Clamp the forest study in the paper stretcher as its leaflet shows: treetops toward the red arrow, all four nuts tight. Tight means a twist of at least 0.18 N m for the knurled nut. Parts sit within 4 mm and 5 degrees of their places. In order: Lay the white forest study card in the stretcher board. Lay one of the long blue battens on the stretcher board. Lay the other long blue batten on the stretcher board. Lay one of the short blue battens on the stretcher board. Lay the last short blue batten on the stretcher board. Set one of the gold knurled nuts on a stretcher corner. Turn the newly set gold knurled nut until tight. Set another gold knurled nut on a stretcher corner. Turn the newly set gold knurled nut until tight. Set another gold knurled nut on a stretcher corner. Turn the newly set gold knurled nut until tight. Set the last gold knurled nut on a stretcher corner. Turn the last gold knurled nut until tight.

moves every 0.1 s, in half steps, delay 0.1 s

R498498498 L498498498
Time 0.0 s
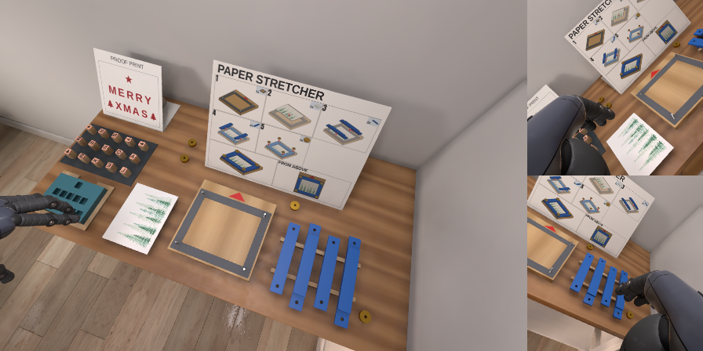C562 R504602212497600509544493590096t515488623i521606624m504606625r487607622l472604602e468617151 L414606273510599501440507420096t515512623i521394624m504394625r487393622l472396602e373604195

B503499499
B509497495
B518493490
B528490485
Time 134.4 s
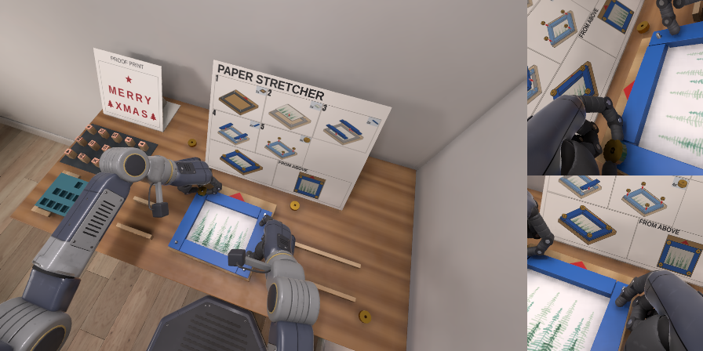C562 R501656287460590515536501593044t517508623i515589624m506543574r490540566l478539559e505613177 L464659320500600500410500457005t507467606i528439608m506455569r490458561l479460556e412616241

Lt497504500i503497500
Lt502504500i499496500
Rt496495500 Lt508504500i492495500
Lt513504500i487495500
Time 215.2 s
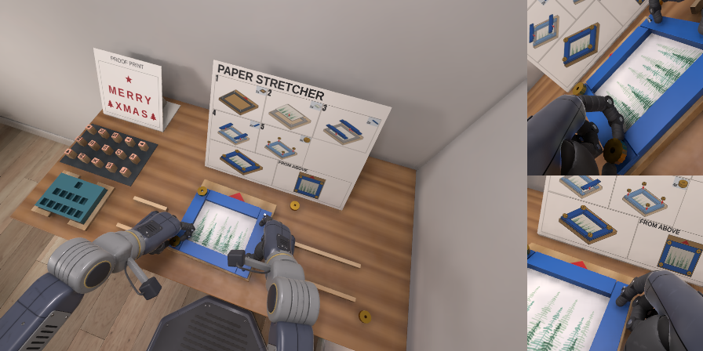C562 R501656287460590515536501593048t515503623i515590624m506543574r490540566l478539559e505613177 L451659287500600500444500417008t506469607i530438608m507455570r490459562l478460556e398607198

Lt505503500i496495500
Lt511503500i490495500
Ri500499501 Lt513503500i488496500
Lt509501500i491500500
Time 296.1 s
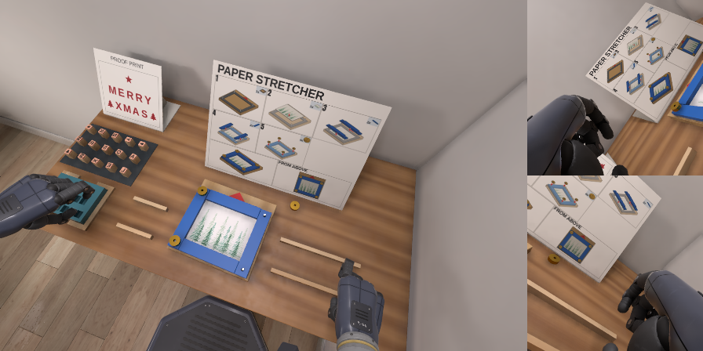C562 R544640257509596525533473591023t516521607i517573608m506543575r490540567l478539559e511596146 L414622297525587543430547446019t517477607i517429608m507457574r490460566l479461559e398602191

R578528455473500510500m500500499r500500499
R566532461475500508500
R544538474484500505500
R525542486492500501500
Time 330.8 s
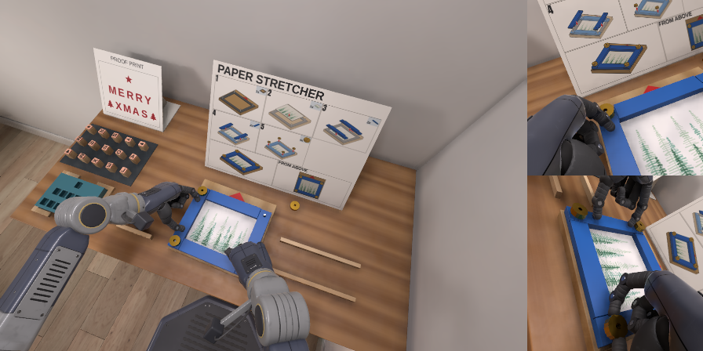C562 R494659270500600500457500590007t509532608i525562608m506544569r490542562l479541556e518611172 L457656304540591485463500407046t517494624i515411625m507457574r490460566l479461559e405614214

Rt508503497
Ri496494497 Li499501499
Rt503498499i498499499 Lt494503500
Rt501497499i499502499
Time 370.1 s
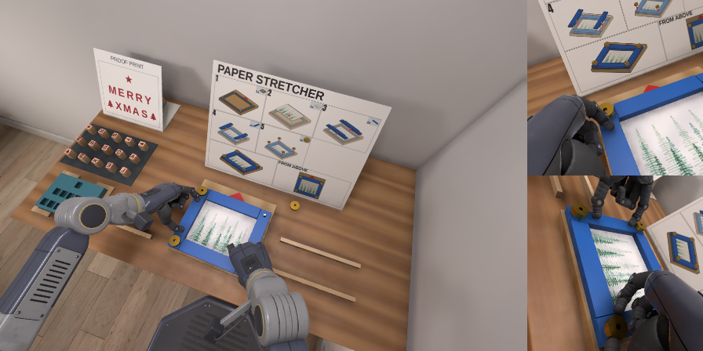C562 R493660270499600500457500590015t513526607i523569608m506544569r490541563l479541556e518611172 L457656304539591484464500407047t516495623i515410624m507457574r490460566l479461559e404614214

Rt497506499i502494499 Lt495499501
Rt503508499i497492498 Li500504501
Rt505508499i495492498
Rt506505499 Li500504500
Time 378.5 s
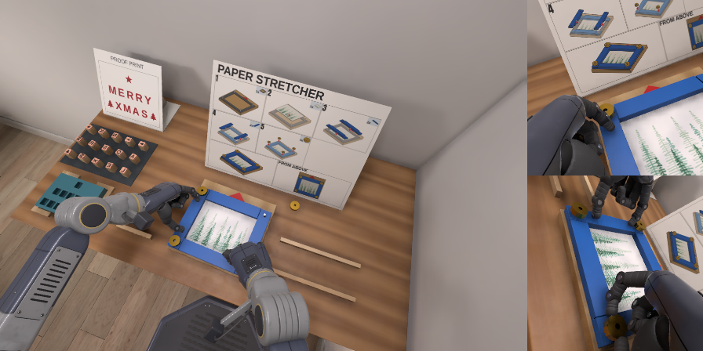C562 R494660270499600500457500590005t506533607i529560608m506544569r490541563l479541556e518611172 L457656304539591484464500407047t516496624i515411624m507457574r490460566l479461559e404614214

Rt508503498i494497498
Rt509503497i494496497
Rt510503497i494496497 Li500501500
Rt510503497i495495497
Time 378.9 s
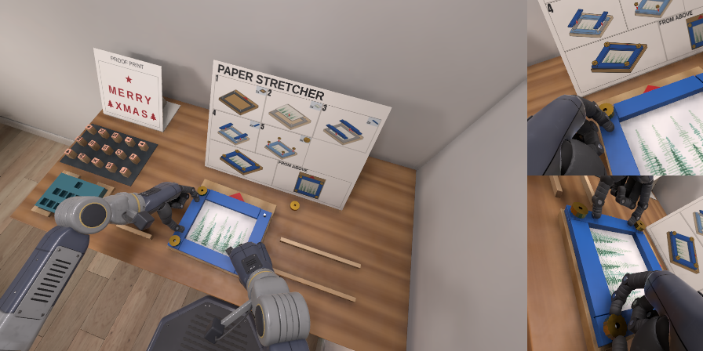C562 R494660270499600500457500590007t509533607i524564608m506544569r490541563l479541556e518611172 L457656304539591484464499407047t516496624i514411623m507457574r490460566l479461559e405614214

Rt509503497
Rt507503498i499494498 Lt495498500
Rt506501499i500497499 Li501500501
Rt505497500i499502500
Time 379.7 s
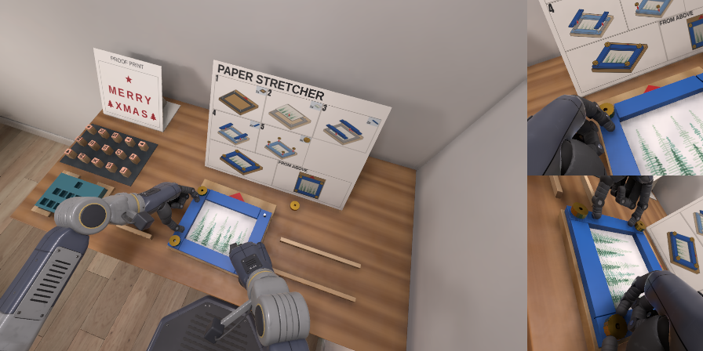C562 R493660270499600500457499590015t520526607i517569608m506544569r490541563l479541556e518611172 L457656304539591484464500407046t517495624i515411624m507457574r490460566l479461559e404614214

Rt498500500i501500500
Rt500499500i500500499
Rt499499500i499500500m500499503r500500502l500499501 Lt495498500i500500499
Rt498499500i499500500m500499505l500498503
Rt498499500r500500502 Li500499499
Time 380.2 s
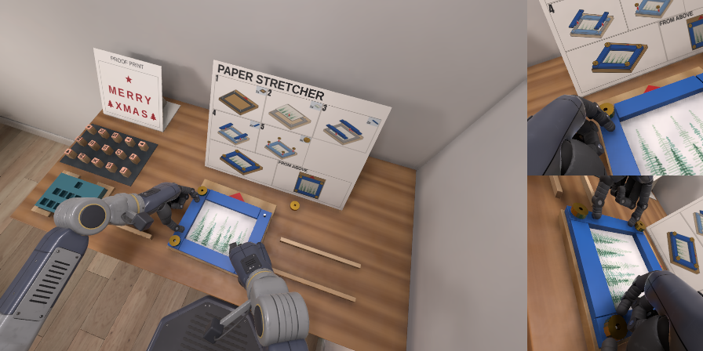C562 R493660270499600500457500590017t518525607i517569608m506544571r490541564l479540557e518611172 L457656304540591484464500407046t517495624i515411624m507457574r490460566l479461559e404614214

Rt499498500i500501500r500500502
R500498500498500498500r500499501
Rr500499501
R500498500 Lt495497500
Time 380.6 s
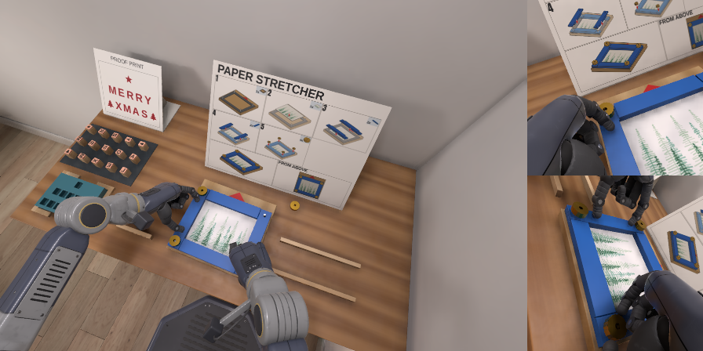C562 R494659270500600500457501590019t517523607i517570608m506543574r490541566l478539559e518611172 L457656304539591484464499407046t517495624i515410624m507457574r490460566l479461559e405614214

Rt500501500i500499500
Rt501509500i501491500 Li499500501
Rt500506499i500497499
Rt501509497i502492497m500500498r500500498l500500498
Rt500500498i501496498m500500499r500500499l501500500 Lt496497500
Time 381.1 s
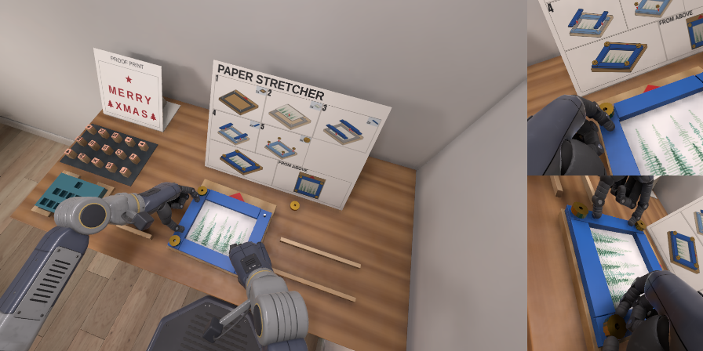C562 R494659270500600499457501590011t517528607i517566608m506543574r490540566l478539559e518611172 L457656304539591484464500407046t516495624i515411624m507457574r490460566l479461559e404614214

Rt501507497i502488496m500500497r500501498l501500498
Rt501514494i503483492m500500497r500500497l501500497
R500500500500508500500t501517493i503482490m500500497
R500500498500522500500t502519491i504480489m500500497r500500497 Lt496496500
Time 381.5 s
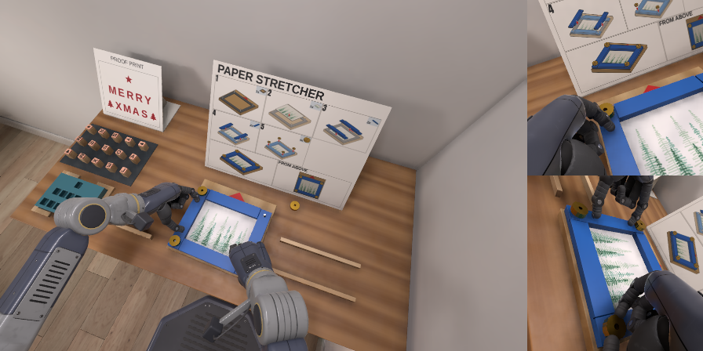C562 R494659270500600500458501591010t518529606i519564608m506543571r490540563l479539557e518611172 L457656304540591485464500407046t516495624i515411624m507457574r490460566l479461559e404614214

R498500498500530500500t501519491m500500497r500500497l500501498
R498500498500532500500m500500497l500501498
R502502500500532500500t504519490i504479488m500500497r500501497l500501498 Lt496496500i500500499
R502502500500532500500 Lt496496500
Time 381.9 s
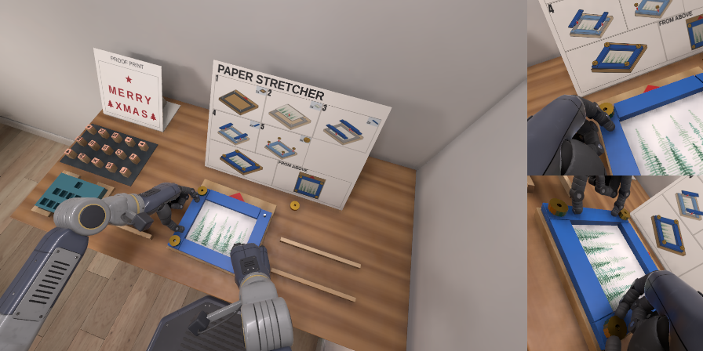C562 R493659270500600500478500598010t515529607i517564608m506543567r490540560l479540554e518611170 L457656304540590485464500407046t517494623i515410624m507457574r490460566l479461559e404614214

R504502500500534500500m500500497r500501498l500501498
R502502498500534500500t506519491i503480488
R502502500500524498500t503509496i501490495m500500499 Lt496495500
R502502500t500499500i499500500m500500502r500500501l500499501
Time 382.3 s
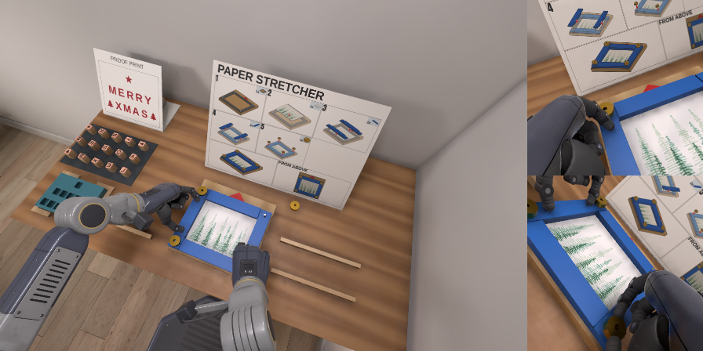C562 R493659270500600500501500600010t515529607i518564609m506543564r490541557l478541552e517610169 L457656304539591484463499407046t517494623i515410623m507457574r490460566l479461559e405614214

R502502500498498500500t500498500i500502500m500500502 Li499501501
R500502500498490500500t499497501i499503500 Li499502501
R500500500500484500500t499496501i500504500e510498501
R500500500500482500500t500495500i499506500m500500503r500500502l501500502
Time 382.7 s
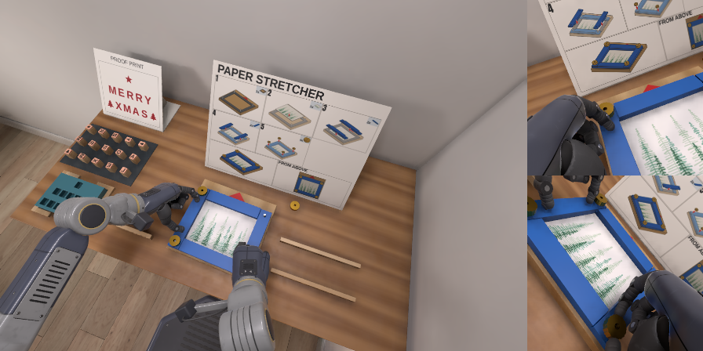C562 R494659270501600499498501600014t514526607i518567609m506543566r490541559l478540553e516610169 L457656304539591484464500407046t517494623i515410624m507457574r490460566l479461559e404614214

R500500502500486502500t502497499i499504499m500500505r500500503l501499504
Rt502499499m500500506r500500504 Lt496494500
Ri499500499m500500505r500500503l500499504 Lt496494501
Rl500500502
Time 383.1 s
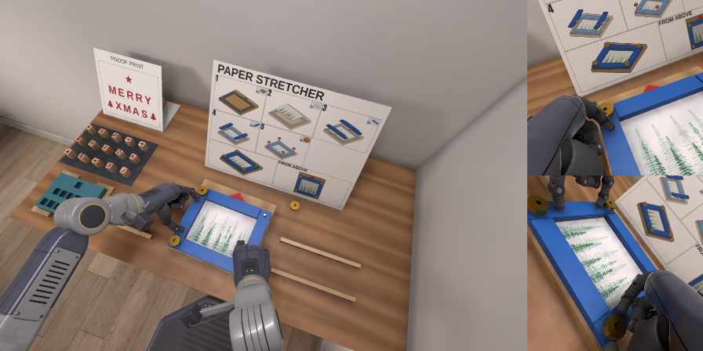C562 R494659270500600499490501600019t516523607i517571608m506543571r490541562l479539557e518610169 L457656304539591484464500407046t517494623i515410624m507457574r490460566l479461559e404614214

Rt501500500i500499500m500500502r500500502l500500502
hold
Rr500500502
hold
Rr500499501 Lt496494500
hold
Li499502500
R500502502 Li500502500
hold
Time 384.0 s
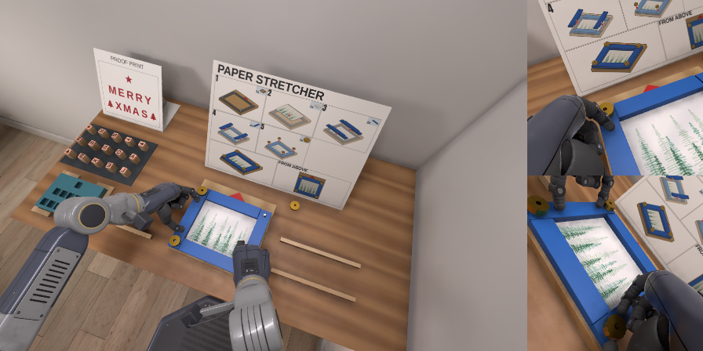C562 R494659270500600500490500600019t517523607i517570608m506543574r490540566l479539559e518610169 L457656304539591484463499407046t517494624i515410624m507457574r490460566l479461559e404614214

Lt496495499
R500500500500498500500
R500498500500488500500
R500498502500476500500
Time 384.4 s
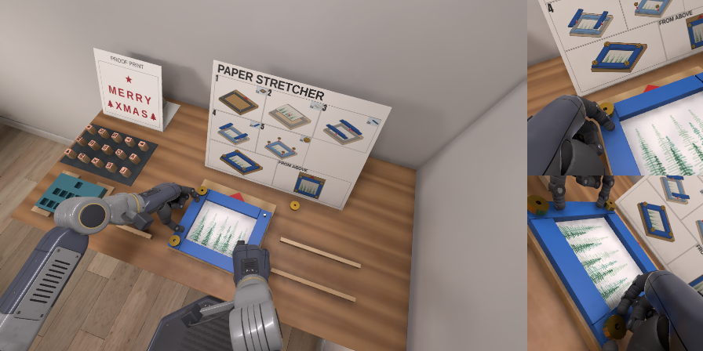C562 R494659270500600500490500599019t517523607i517570608m506543574r490540566l479539559e518610170 L457656304539591484464500407046t517494623i515411624m507457574r490460566l479461559e404614214

R500500502500472500500 Li499503500
R498500502500472500500 Lt496494500
R500500502502472500500
R500500502502476500500
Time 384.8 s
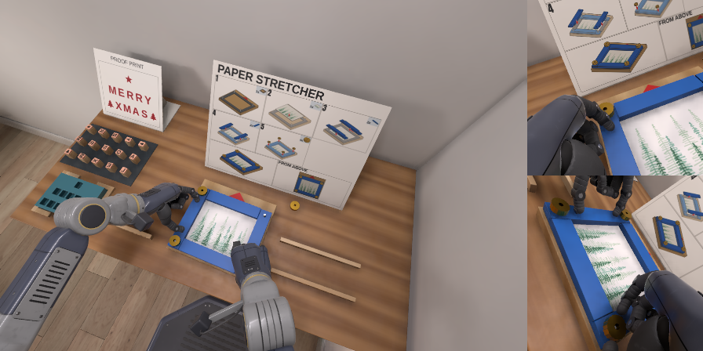C562 R493659270500600500471500596019t517523607i517570608m506543574r490540566l479539559e518611171 L457656304539591484464500407046t517494623i515410624m507457574r490460566l479461559e404614214

R500500500500486500500
Lt497493500
hold
Rt500501500i500499500 Li500504500
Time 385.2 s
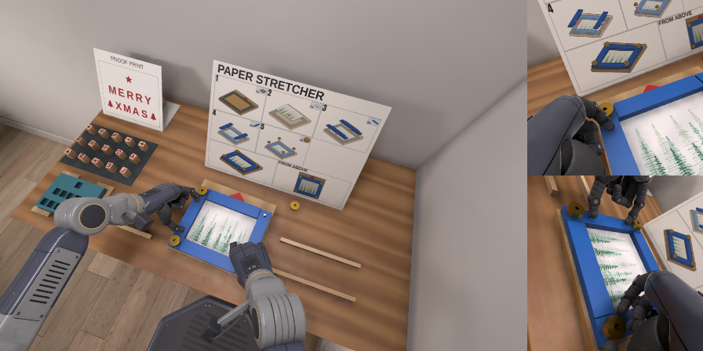C562 R493659270500600500460500592019t517523607i517570608m506543574r490540566l479539559e518611171 L457656304539591484463500407046t517494623i515410624m507457574r490460566l479461559e404614214

Rt501509500i501491500 Lt497492500
Rt500506499i500498499
Rt501509497i501492497m500500498r500501498l500500499
Rt500501498i500496498m500500499r499500500l501500500
Rt501508497i502488496m500500497r500500498l500501498 Lt497491500
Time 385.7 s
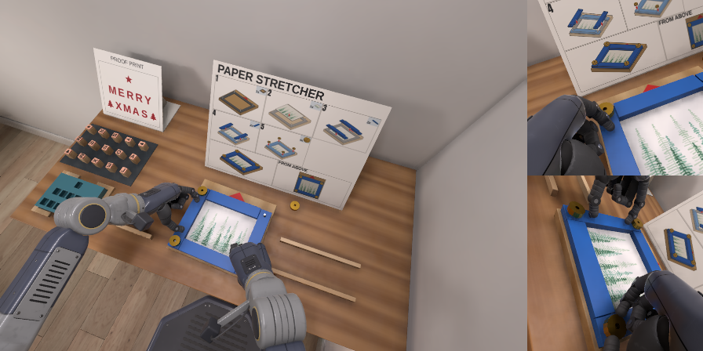C562 R494659270500600500460500592011t517528606i518566607m506543573r490540565l479539559e518611171 L457656304539591484463500407046t517494623i515411624m507457574r490460566l479461559e404614214

R498498502t501515494i503483492m500500497r500500497l501500497
R500500500500508500500t502517493i504483491m500500497
R500500500500522500500t502520491i504481490m500500497r500500497l501501498
R498502500500532500500i502480489m500500497r500500497l500500498
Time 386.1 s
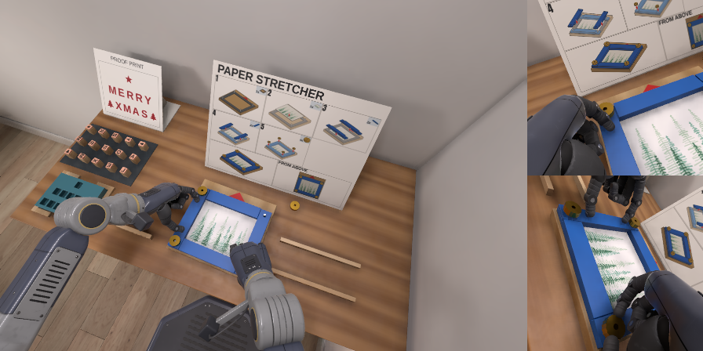C562 R494659270500600500464500593010t518528606i524564608m506543570r490540562l479539556e518611171 L457656304539591484463500407046t517494623i515411624m507457574r490460566l479461559e404614214

R498502500500534500500t503520490m500500497l500500498
R506502503500534498500t507518491i501481489m500500497r500500497l500500498 Li499504501
R510502503500534498500t508520490i503479488m500500497l500501498
R510502501500536500500t509520489m500500497r500501498l500501498
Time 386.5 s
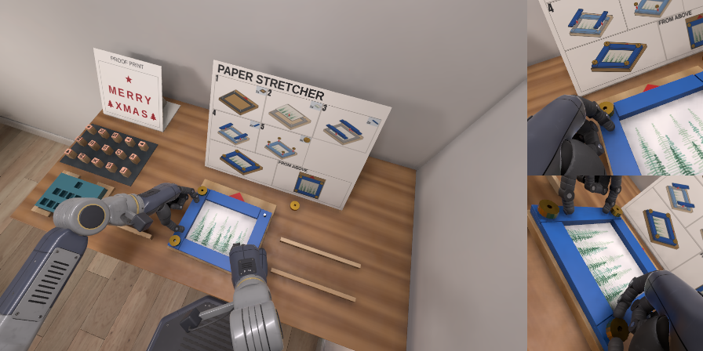C562 R493659270500600500487500599010t512529607i520564609m506543566r490540559l479540553e518610169 L457656303540590484463500407044t517493623i515411624m507457574r490460566l479461559e404614214

R508502501498536500500t509519491m500501498
R510502501498528500500t505510496i500490495m500501500 Li499502500
Rt500499500i501500500m500500502r500499501l500499501
R512502499500500498500t499498500i500502500
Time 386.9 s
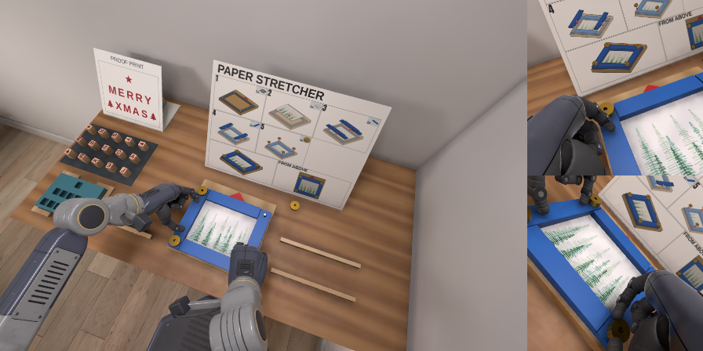C562 R492659270500600500507500600010t513529607i520563609m506544564r491541557l479540552e516611170 L457656304540590485463500407043t517492623i515412624m507457574r490460566l479461559e404614214

R512502501500492498500t499496501i500504500
R504502500500486500500t499496500i500504500 Li499502500
R500502500498482500500t501495500i499506499m500500502r500500502l501500502
R500500502500486500500t503498499i498504499m500500505 Li500501500
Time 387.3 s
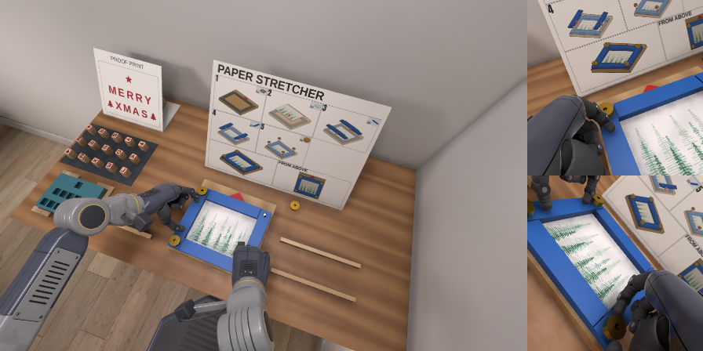C562 R494659270500600500500500600016t512525607i520568609m506544566r491540559l478539553e517610169 L457656304539591485463500407043t517492623i515412624m507457574r490460566l479461559e404614214

Rt504499499m500500506r499501504l500501504
Ri498500499m500500506r499500504l500500503
Rt502500500r500500504l500500503
Ri499500500r500500502
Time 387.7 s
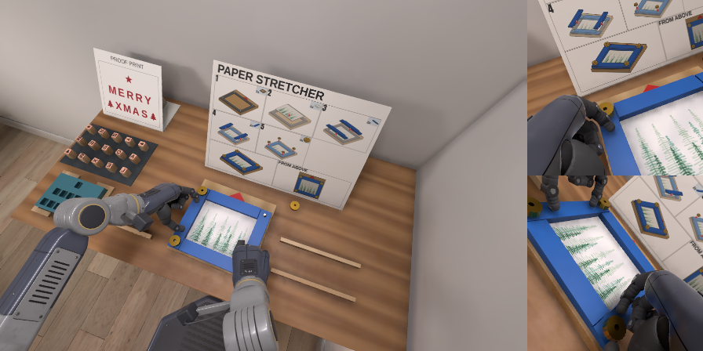C562 R494659270500600501495499600019t515523606i518571608m506543573r490540563l479540557e517610169 L457656304539591484463500407043t517492623i515412624m507457574r490460566l479461559e404614214

Rr500500502l500500502 Li499500500
hold
R500502502498490500500 Lt497494500
R500502502498474500500m500500501 Lt497494501i500500501
R500502502500466500500
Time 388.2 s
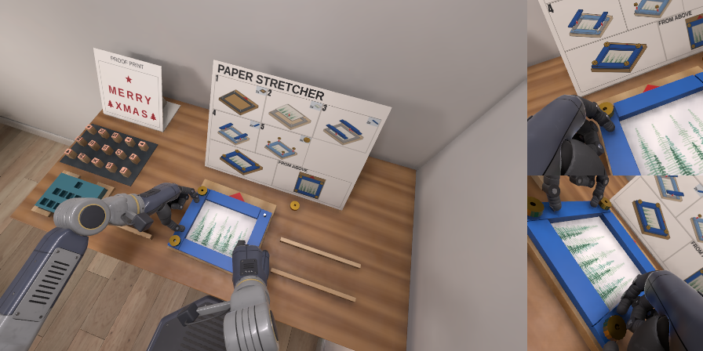C562 R494659270501600500493500600019t516523607i517571608m506543574r490540566l478540559e517610169 L457656303539591484463500407043t517492623i515411624m507457574r490460566l479461559e404614214

R500500502500464502500
R500500502500472502500 Lt496495500i500499500
Li500499499
Lt496496500
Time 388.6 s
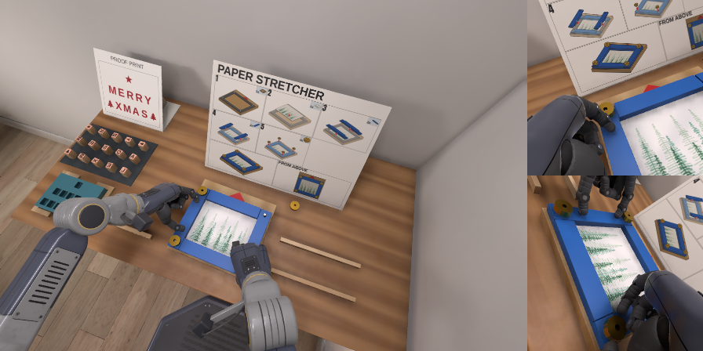C562 R493659270500600500469500595019t516523607i517571608m506543575r490540566l478540559e518611171 L457656304539591484464500407042t517492624i515412625m507457574r490460566l479461559e404614214

Rt501501500i500499500
Rt502509500i501491500
Rt501506499i500498499m500500499 Lt495497500i499499500
Rt501509497i501492497m500500497r500501498l501500498
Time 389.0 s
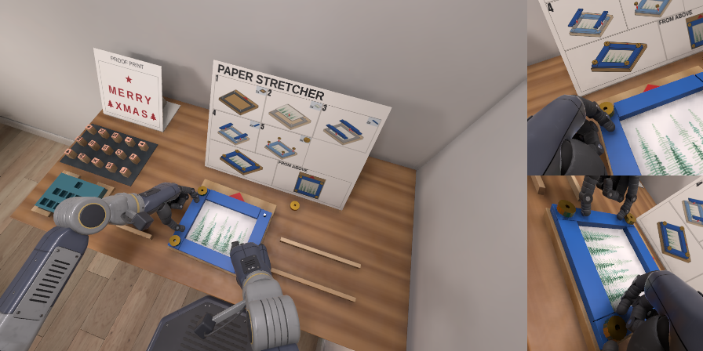C562 R493659270500600500468500595016t517525607i517569608m506543575r490540566l478540559e518611171 L457656304539591484463499407043t517492624i515411624m507457574r490460566l479461559e404614214

Rt500498499i500498499m500500499r500500501l500499500 Li499498500
Rt500506497i501490497m500500499r500500499l500500499 Lt496498499
Rt501513494i503485493m500500497r500500497l500500498
Rt502518492i504483491r500500497l501501497
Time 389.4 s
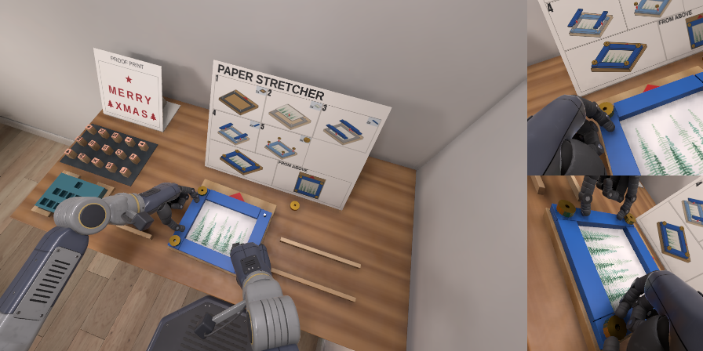C562 R493659270500600500468500595011t517527606i518564607m506543573r490540565l478539558e518611171 L457656304539591484463500407043t517492624i515412624m507457574r490460566l479461559e404614214

Rm500500497r500500497
R498500500498506500500t501520491i500481490m500500497r500500497l501501498
R498500500500518500500m500500497l500500498 Lt496498500i500497500
R504500502500526498500t505520491i494483491m500500497r500500497l500500498
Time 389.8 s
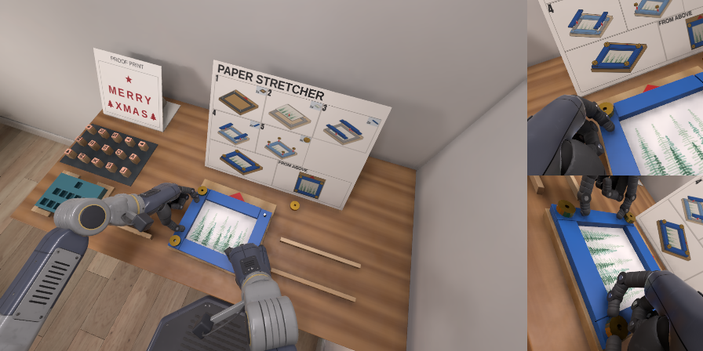C562 R493659270499600499471500596008t514530606i524562607m506544568r490540561l479540555e518611170 L457656303540591485464500407043t517492623i515411624m507457574r490460566l479461559e404614214

R508502503500528498500t506519490i501481489m500500497r500501497l500500498
R510502505500530500500t501509496i501492497m500500497l500501498 Lt495499500
R510502503500530500500t499495504i498508505m500500505r500500505l500499504
R512502503498528498500i498508505e502502502
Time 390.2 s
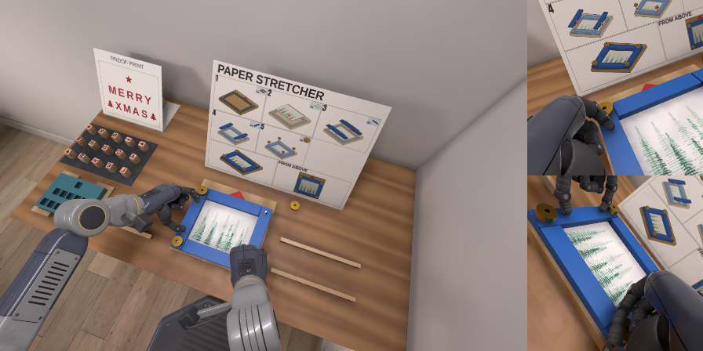C562 R492659270499600500491500600000t518540603i520551603m507544565r490541558l478541553e517610169 L457656303540590485464500407042t518491623i515410624m507457574r490460566l479461559e404614214

R510504503498518498500i498509505m500500506 Lt495500501
Ri498509505r500500502l500500502 Li499499501
Ri498510506m500500502r500500502l500500502
R502502502500500500500i497511506m500500502r500500502 L502502502500500500500t495501500
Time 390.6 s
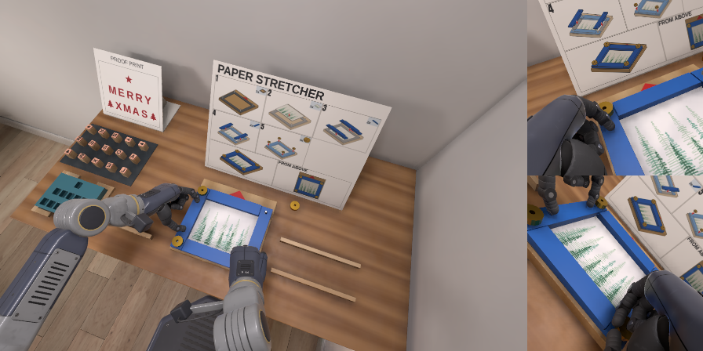C562 R492659270500600500501500600000t517535606i520553604m507543571r490540564l478539558e517610170 L457656303540590485464500407042t519490624i515410624m507457574r490460566l479461559e404614214

Ri497512506m500500502 Lt494502500
Ri497510505m500500502
Ri498506502 Lt496502499i500501499
Ri499502501
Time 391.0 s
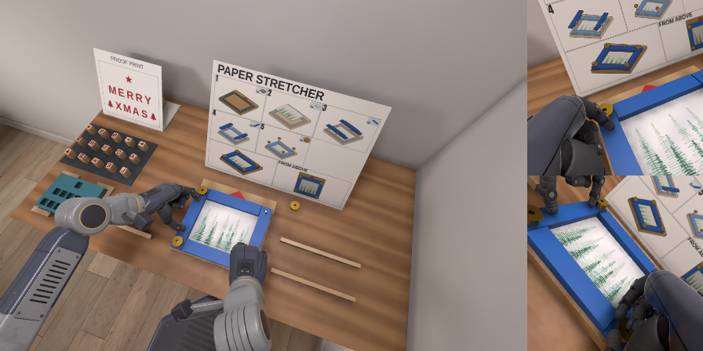C562 R492659270500600500501500600004t517535606i517565610m507543574r490540566l478539559e517610170 L458656304540590484464500407045t517493624i515409625m507457574r490460566l479461559e404614214

Rt500497500i499503499 Li500501499
R500498498t499489501i498511498 Li500501500
Rt499488500i498514497 Lt497501500i500501500
Rt499489501i499506498
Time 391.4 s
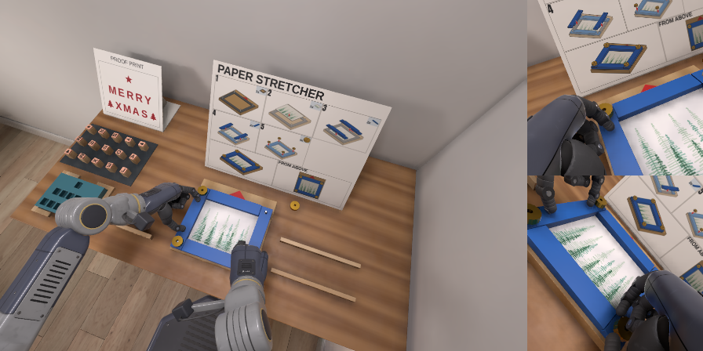C562 R493659270500600500501500600015t517528607i516573610m507543574r490540566l478539559e517610170 L458656304540590484464500407045t517493623i515410624m507457574r490460566l479461559e404614214

Rt500494500i501498499 Lt495501501
Ri501495499
hold
R498498500
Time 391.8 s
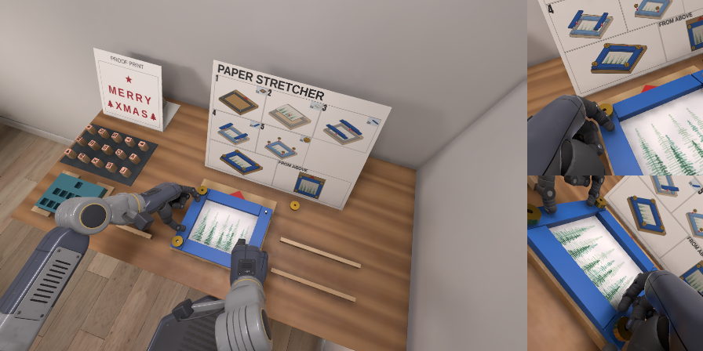C562 R493659270500600500501500600024t517520607i517574608m507543574r490540566l478539559e517610170 L458656304540590484464500407044t516493624i515411624m507457574r490460566l479461559e404614214

R498496500
R498490500 Lt497502499
R498480498
R498468498 Lt496503499
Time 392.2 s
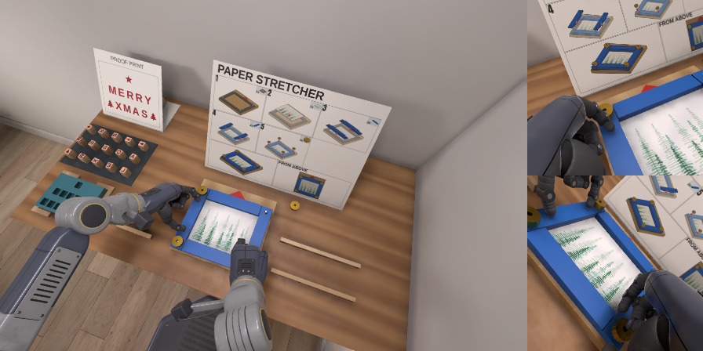C562 R492657270500600500501500600024t517520607i517573607m507543574r490540566l478539559e517610170 L458656304540590484464500407044t516493624i515411624m507457574r490460566l479461559e404614214

R500458498 Lt496503500
R500458500 Lt495503500
R500468500
R498482498 Lt495503500
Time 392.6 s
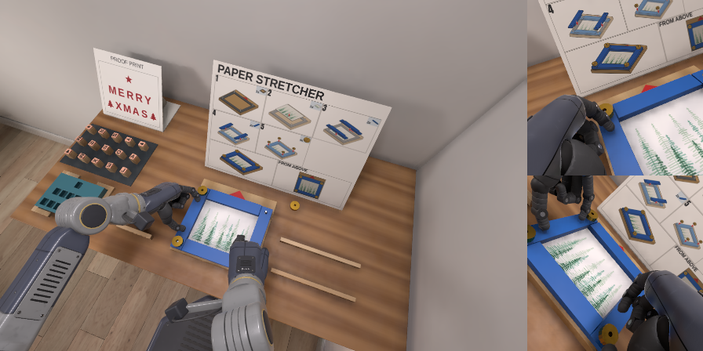C562 R493649270500600500501500600024t517520607i517573607m507543574r490540566l478539559e517611171 L458656304540590484464500407045t516494624i515411624m507457574r490460566l479461559e404614214

hold
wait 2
R500500500
Rt500501500i500498501
R504498502502504500500t500502499i500497499
